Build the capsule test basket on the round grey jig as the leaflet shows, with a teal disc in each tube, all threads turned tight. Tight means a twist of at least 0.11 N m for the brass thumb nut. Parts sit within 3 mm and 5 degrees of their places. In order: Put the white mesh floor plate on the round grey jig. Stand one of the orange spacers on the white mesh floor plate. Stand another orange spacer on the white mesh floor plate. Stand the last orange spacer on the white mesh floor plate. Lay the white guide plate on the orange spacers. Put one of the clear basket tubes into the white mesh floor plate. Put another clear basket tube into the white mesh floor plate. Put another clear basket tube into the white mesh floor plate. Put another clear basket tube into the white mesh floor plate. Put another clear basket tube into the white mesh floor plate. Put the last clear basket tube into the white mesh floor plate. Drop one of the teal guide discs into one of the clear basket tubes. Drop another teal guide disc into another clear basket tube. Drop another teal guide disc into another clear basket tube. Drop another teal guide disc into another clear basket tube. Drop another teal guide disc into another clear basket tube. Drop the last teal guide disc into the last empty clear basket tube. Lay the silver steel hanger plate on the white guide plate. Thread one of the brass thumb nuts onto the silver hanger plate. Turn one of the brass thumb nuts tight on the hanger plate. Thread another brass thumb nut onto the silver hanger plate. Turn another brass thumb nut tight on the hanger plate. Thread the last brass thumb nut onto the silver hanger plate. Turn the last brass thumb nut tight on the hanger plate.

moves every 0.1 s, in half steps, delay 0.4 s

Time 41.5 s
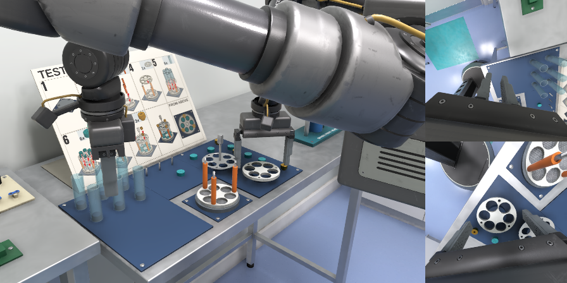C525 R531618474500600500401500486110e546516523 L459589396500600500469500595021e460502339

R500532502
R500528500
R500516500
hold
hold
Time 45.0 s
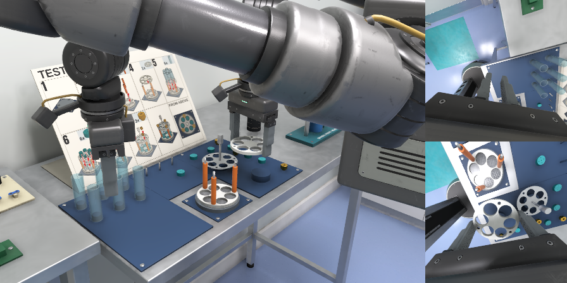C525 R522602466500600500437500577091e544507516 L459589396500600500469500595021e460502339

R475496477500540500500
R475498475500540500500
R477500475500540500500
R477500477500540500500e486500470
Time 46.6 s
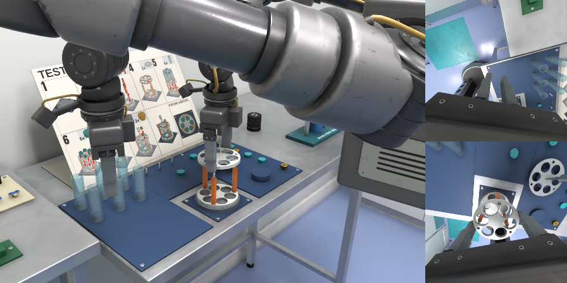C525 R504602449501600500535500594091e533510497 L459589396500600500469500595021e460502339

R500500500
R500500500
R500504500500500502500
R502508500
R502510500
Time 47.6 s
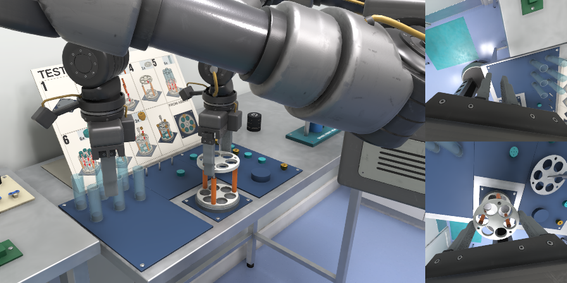C525 R504604448500600500537500593091e533511497 L459589396500600500469500595021e460502339

hold
hold
R500500500500500500513
hold
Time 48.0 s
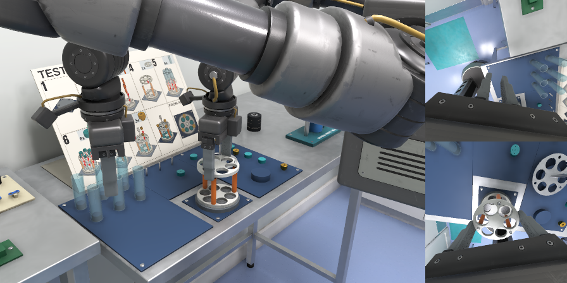C525 R504607448500600500537500593091e532514496 L459589396500600500469500595021e460502339

hold
hold
R502496500 L502500502
R502482500 L502498516
R502464502 L502498536500500500504
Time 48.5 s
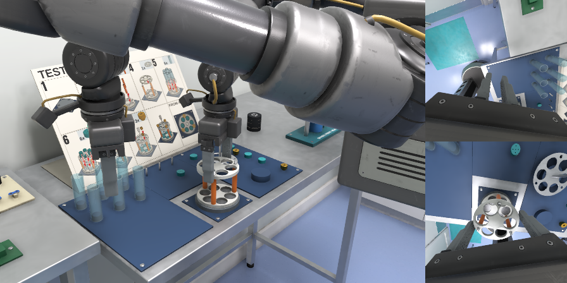C525 R503608448500600500537500593104e532514496 L459589396500600500469500595021e460502339

R506450515 L503498559
R516444532 L503502577500500500508
R526444552 L505508593
R534448567 L505514605500500500504e497500602
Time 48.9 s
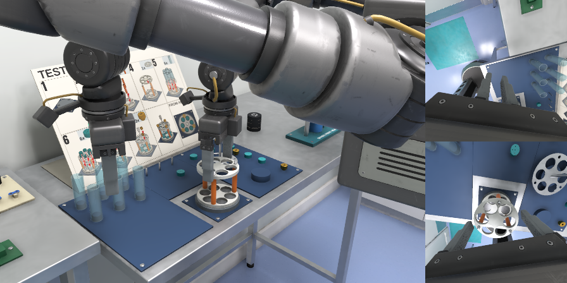C525 R504604448500600500537500593104e533511497 L459589399500600500469500595021e459502342

R542460582 L505520609e501508607
R549470593e561460578 L503528609502500500503e507516608
R552482599e567466579 L503536605e509524604
R552488601e573476580 L504542599502500502503
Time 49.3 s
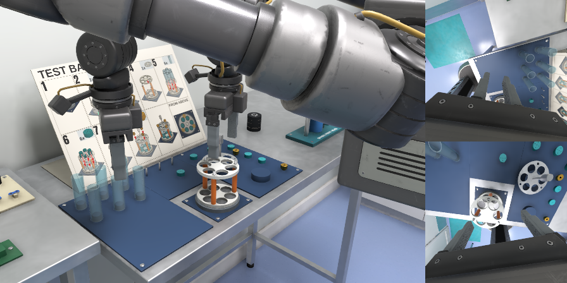C525 R507595455500600500537500593104e537505502 L459590414500600499469501595033e458501354

R554492603 L504540583
R552496603 L502536565
R552498601 L501526544
R550502597 L501518528
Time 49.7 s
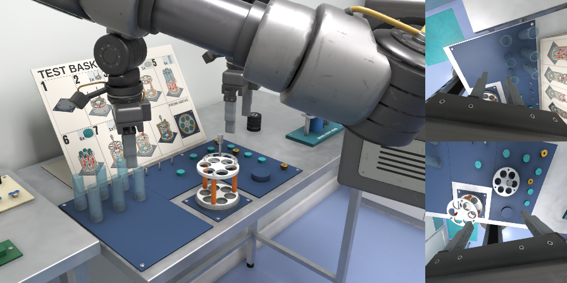C525 R517589474500600500537501593104e549498518 L460596436501600500469501595039e459504376

R544502584 L501510512
R536504567
R524504547 L498500500500500500500
R516504530
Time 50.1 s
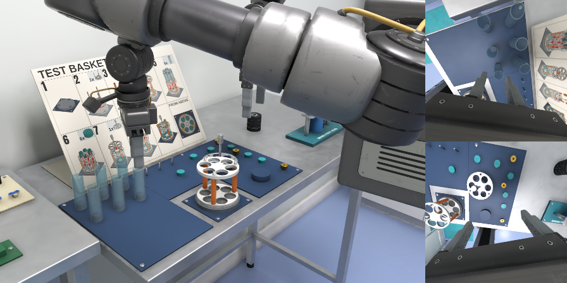C525 R528588497500600499537501593104e569498538 L460603448500600500469500595039e462510392

R508502515
hold
hold
hold
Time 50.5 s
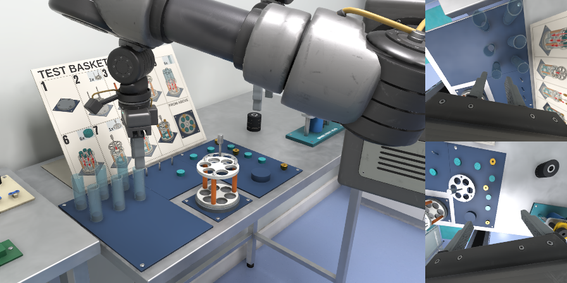C525 R534589508500600499537501593104e579500544 L460604449500600500469500595039e462511392

L500510500
L500520500
L500526500
L500522500
L500514500
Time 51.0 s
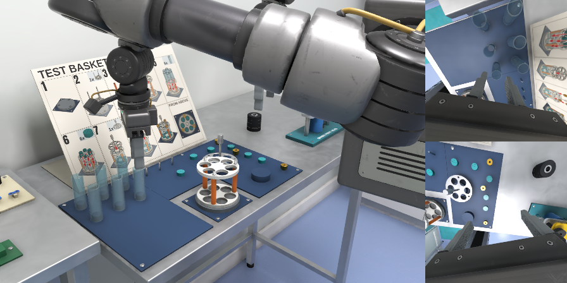C525 R534589508500600500537500593104e579500545 L460604449500600500469500595039e462511392

hold
hold
L500498500500500500481
hold
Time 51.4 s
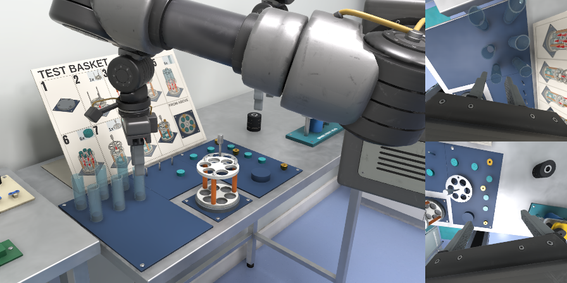C525 R534589508500600500537500593104e579500545 L460609449500600500469500595039e462514393

L500500500
hold
hold
hold
hold
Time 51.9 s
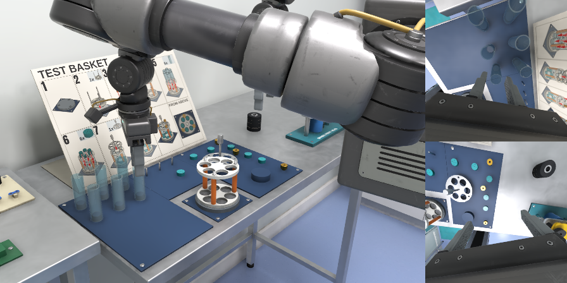C525 R534589508500600500537500593104e579500545 L460609449500600500469500595036e462514393

hold
L500484498
L502466498
L508442501
L516430502
L526416505
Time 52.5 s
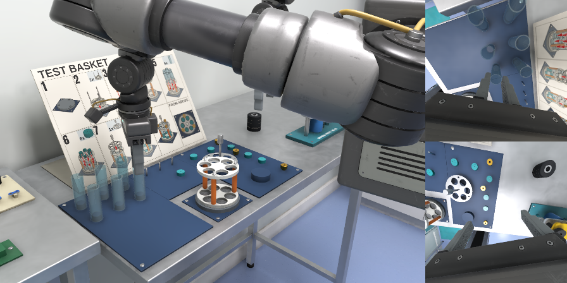C525 R534589508500600500537500593104e579500545 L460608449500600500469500595025e462514393

L538412505e525426497
L549410508e534416502
L562418508e534426504
L575430509e530446506
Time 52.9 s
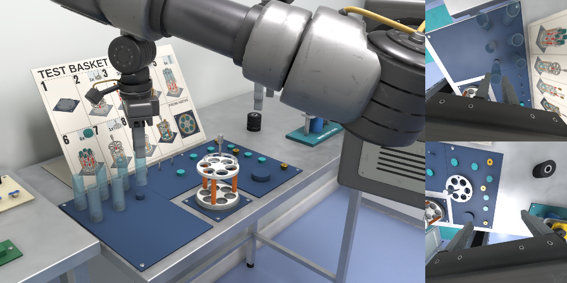C525 R534589508500600500537500593104e579500545 L463595449500600500469500595025e463505391

L583444510e533448512
L587466511e536454519
L589486513e531470526
L583516510e518498532
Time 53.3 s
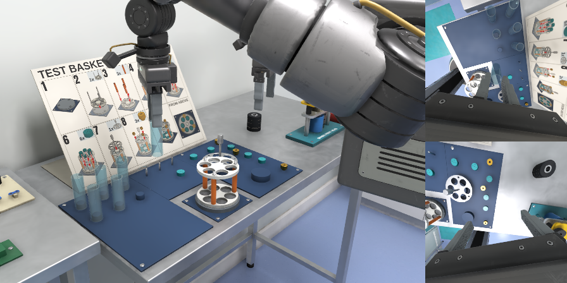C525 R534589508500600500537500593104e579500545 L474578451499600500469500595025e469491392

L573536511
L556548507
L540548505
L526538503
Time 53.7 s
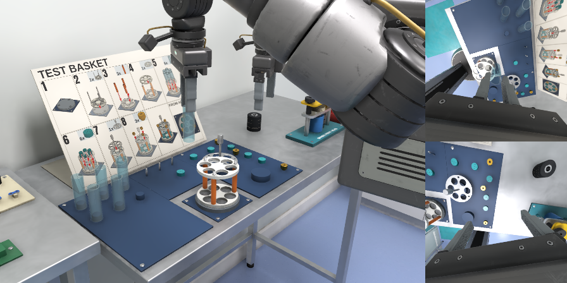C525 R534589508500600500537500593104e579500545 L490574453499600500469500595025e475485395

L516528502
L506514501
hold
hold
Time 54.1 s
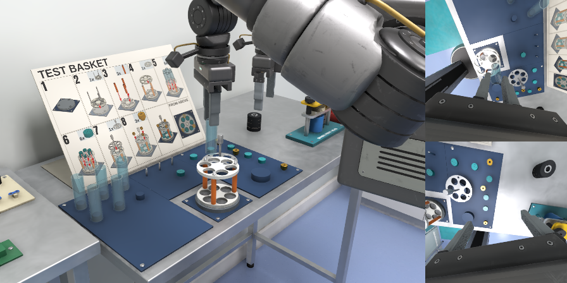C525 R534590508500600500537500593104e579500545 L500583455500600500469500595025e476489402

hold
hold
L500502500
L500506500
L500508500
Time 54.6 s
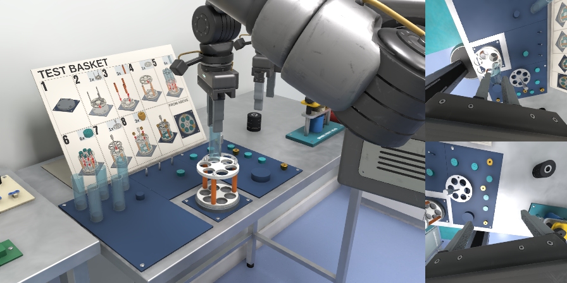C525 R534589508500600500537500593104e579500545 L501586455500600500469500595025e476492404

L500512500
L500522500
L500534498
L500546498
L500554500
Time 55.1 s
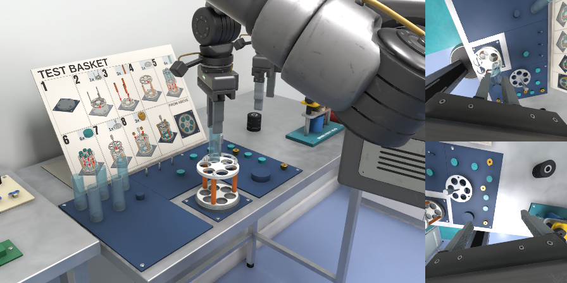C525 R534589508500600500537500593104e579500545 L501587455500600500469500595025e475493405

L500558500
L500552500e494536513
L500538500e499522510
L500524500
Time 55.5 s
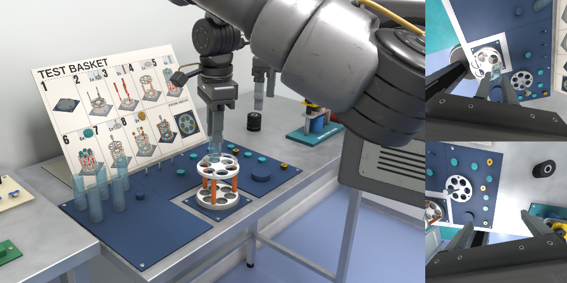C525 R534589508500600500537500593104e579500545 L501593455500600500469500595025e474497406

hold
hold
hold
L500500500500500500510
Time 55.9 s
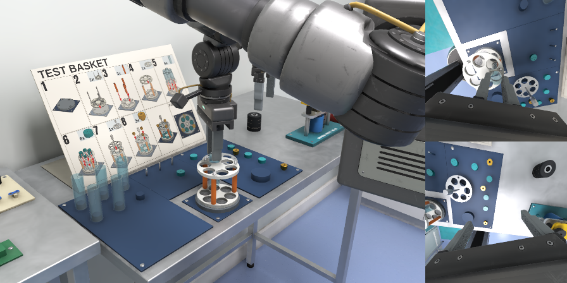C525 R534590508500600500537500593104e579500545 L501603455500600500469500595025e473504409

L500500500500500500509
hold
hold
L500490498
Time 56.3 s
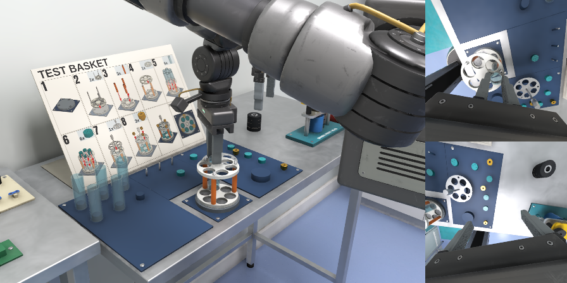C525 R534589508500600500537500593104e579500545 L501605455500600500469500595025e473505409

L498474498
L488462497500494500500
L473460491500488500500
L452464484500482500500
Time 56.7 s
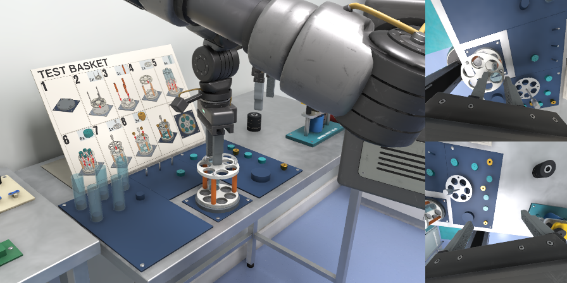C525 R534589508500600500537500593104e579500545 L501605455500600500469500595035e473505409

L432470477500474500500
L419482474500468500503
L409496471500464500500
L401508470500462500500e472508448
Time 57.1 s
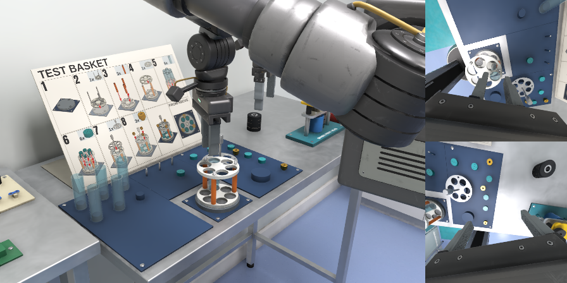C525 R534589508500600499537500593104e579500545 L498598454500600500464500593034e472501406

L399516467500462500500
L399522467500462500500
L401528468500462500500
L411528473500464502503
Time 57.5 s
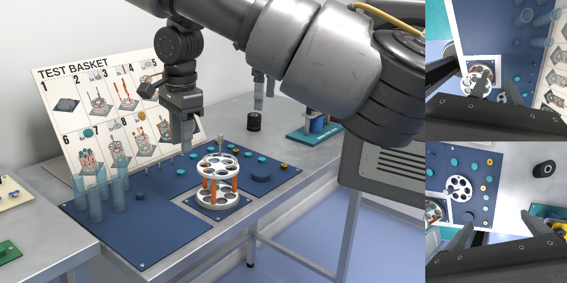C525 R534589508500600500537500593104e579500545 L479595448500600500442500581037e466500393

L426526477500470502500
L448522483500478502500
L465516488500484500500
L481510494
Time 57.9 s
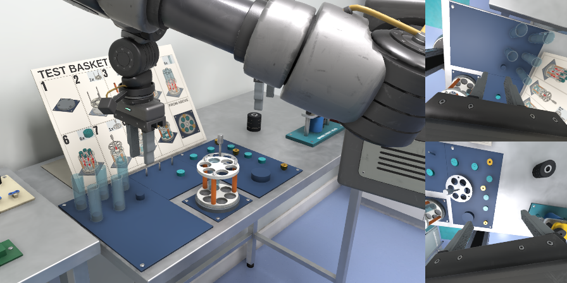C525 R534589508500600500537500593104e579500545 L459600441500600500422500563037e461506385

L490504497500496500500
hold
hold
hold
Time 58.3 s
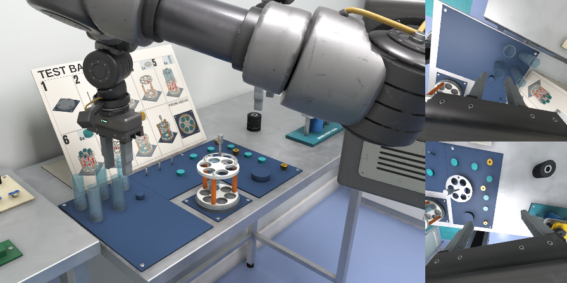C525 R534589508500600500537500593104e579500545 L451604439501600500415501553040e459509383

hold
L500510502
L500520502
L500526500
L500522500
L500512500
